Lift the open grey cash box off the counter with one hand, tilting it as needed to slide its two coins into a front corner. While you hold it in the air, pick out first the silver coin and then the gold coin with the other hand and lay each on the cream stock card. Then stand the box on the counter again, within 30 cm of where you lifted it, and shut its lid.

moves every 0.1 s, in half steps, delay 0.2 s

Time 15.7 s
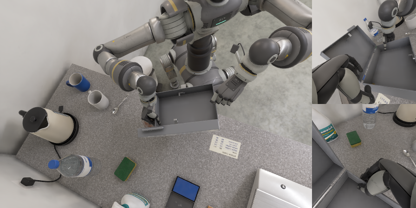C568 R471701301553575461416552484000t513533603i518544606m504546606r491545601l476541592e414676377 L533665311490599491576514563022t514485590i513436592m505464562r492466556l482467550e620657361

R495494504498500486500
R501490502507500504500
R506492500515500514500
R504492501515500516500
R501492502512500511500
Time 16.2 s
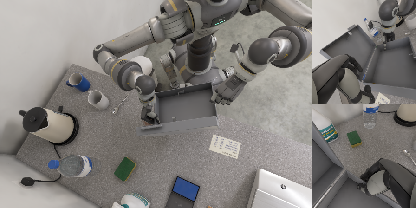C568 R471701301553575461416552484000t513533604i518544606m504546606r491545601l476541592e414675377 L532665312490599491576514563022t514485590i513436592m505464562r492466556l482467550e620657361

R499490502507500502500
R501492502
R501492502502500491500t507537477l504495497
hold
hold
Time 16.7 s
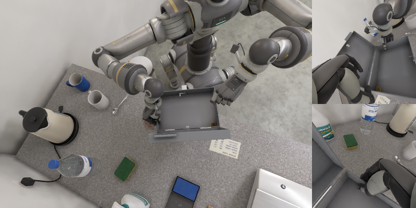C568 R472701301541586468409539488000t513533603i518544606m503546606r491545601l476541592e417670369 L533665311490599491576514563022t514485590i513436592m505464562r492466556l482467550e620657361

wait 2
R499494502
R497494503
hold
Rr500496498
hold
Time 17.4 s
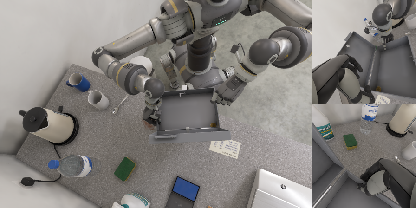C568 R471701301540586469409539488000t514533604i518544606m503546606r491545601l477541592e417670369 L533665311490599491576514563022t514485590i513436592m505464562r492466556l482467550e620657361

hold
R501492504494500495500
R501492504490500501500
R501492504489500503500
R501492504489500503500
R501492504489500503500
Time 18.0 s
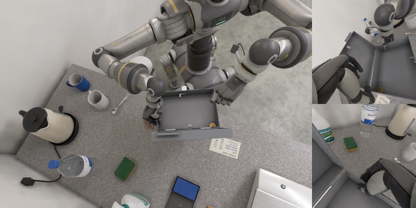C568 R471701301536586464407533486000t514533604i518544606m503546606r490545601l477541592e417669368 L533665311490599491576514563022t514485590i513436592m505464562r492466556l482467550e620657361

R501494504490500503500
R501494504492500502500
R501492504494500502500
R501492504490502507500
R503494503488502510500
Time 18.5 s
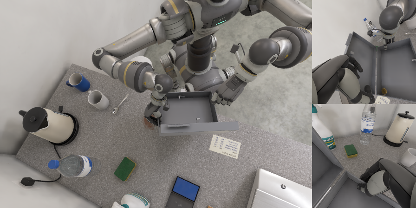C568 R471701301525587456403519483000t513533604i518544606m503546606r490545601l477542592e418669367 L533665311490599491576514563022t514485590i513436592m505464562r492466556l482467550e620657361

R501494502502500485500
R496492501518500457500
R492490502522500449500i497478487r500496498l503493497
R494490502518500457500
R498494501514500469500
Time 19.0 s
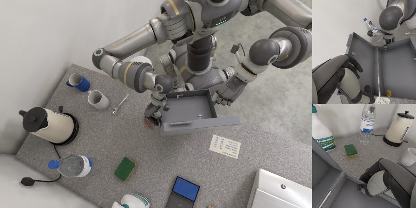C568 R471701301525587457403520484000t512532604i518542605m504546606r490546601l477543592e418668366 L533665311489599491576514563022t514485590i513436592m505464562r492466556l482467550e620657361

R500494500508498479500
R499492502504498484500
hold
hold
hold
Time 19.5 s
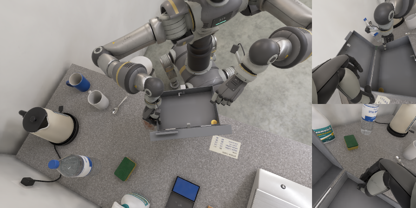C568 R471701301541584466409539487000t513532604i518543605m503546606r490545601l477542592e416670370 L533665311490599491576514563022t514485590i513436592m505464562r492466556l482467550e620657361

R499496502499502484500
R497496503496502478500
R495494504494500475500e493522525
R497492503494498473500t507537478i497477487m501483491r500498499l502494497 Le502496501
R499494502492500473500e494528527 Le501496504
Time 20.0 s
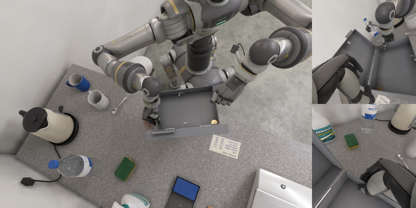C568 R471701301546581464411544486000t513532604i518544606m503546606r490546601l477542592e416671372 L533665311490599491576514563022t514485590i513436592m505464562r492466556l482467550e620657361

R497492505492500475500
R498496507499500484500
R501496502502500493500
R501496502497500484500
R497494503491500471500
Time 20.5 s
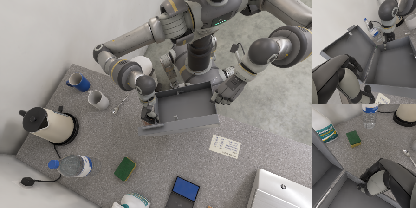C568 R471701301555574460417553484000t513532604i518543605m504546606r490546601l477542592e414676377 L533665312490599491576514563022t514485590i513436592m505464562r492466556l482467550e620656361

R495492506498500486500
R501490502509500508500
R506492498516500518500
R506492498516500518500m501482490r500498500
R501492502512500511500
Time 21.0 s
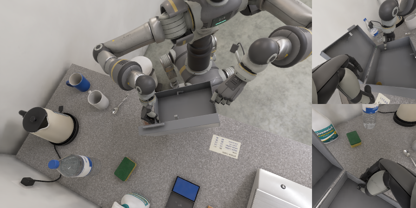C568 R471701301553576461415551484000t513532604i518543606m504547606r490546601l477543592e414676378 L533665311490599491576514563022t514485590i513436592m505464562r492466556l482467550e620656361

R499492504507500502500
R501492502503500495500r501497499l501494497
R501492502502500491500
hold
hold
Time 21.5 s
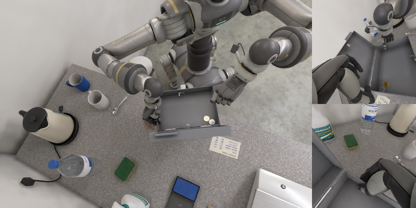C568 R471701301541585467409540487000t513533604i518544606m503546606r490546601l477542592e417670369 L533665311490599491576514563022t514485590i513436592m505464562r492466556l482467550e620656361

R499492502497500484500
R497494503493500477500
R497494503492500473500
R497494505492500473500
R497494505494500473500
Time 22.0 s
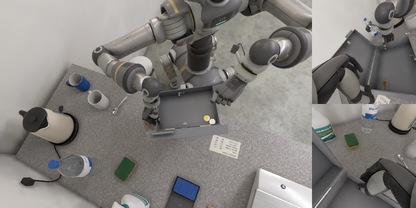C568 R471701301546581465411544486000t513533604i518544606m503546606r490545601l477542591e416671371 L533665311489599491576514563022t514485590i513436592m505464562r492466556l482467550e620656361

R497494503494500475500e495522525
R499494502498500486500 Le501498502
Re501506498
R499494504493500477500e498526520 Le499496502
R495498506487500462500
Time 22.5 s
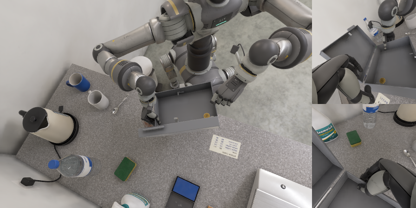C568 R471701301554574461416553484000t513532604i518544606m503547606r490546601l477542592e414675377 L533665311490599491576514563022t514485590i513436592m505464562r492466556l482467550e620657361

R496496501497500484500
R501490502513500515500
R506488500520500525500
R506490498518500524500m501481489r500497499
R501492502512500513500
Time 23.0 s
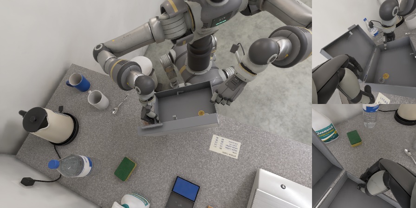C568 R471701301554575461416552484000t513533604i518544606m503547606r490546601l477543592e414676379 L533665311490599491576514563022t514485590i513436592m505464562r492466556l482467550e620656361

R499492502507500502500
hold
R501492502502500491500
hold
hold
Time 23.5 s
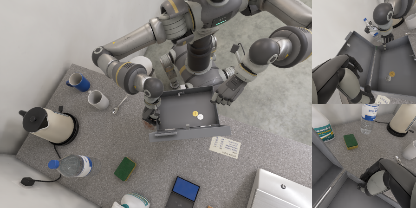C568 R471701301542585468409540488000t514533604i518544606m504547606r490546601l477542591e417670369 L533665311490599491576514563022t514485590i513436592m505464562r492466556l482467550e620656361

L496506501500498500500
L489516499502494499500
L477534494505488496500
R499494502 L468550491507482494500
L459562487507476494500
